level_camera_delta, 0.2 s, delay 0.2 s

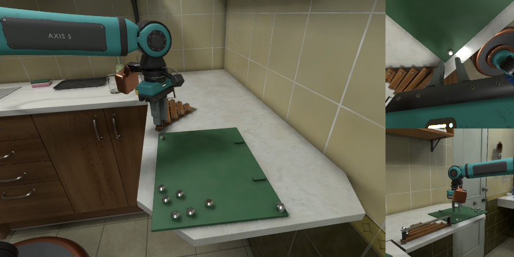R -107 279 567, -1 100 1, -44 1 -90, 26. Camera 1270, -1 49 87, 100 3 0

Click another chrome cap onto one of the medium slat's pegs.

R501520496499504500500
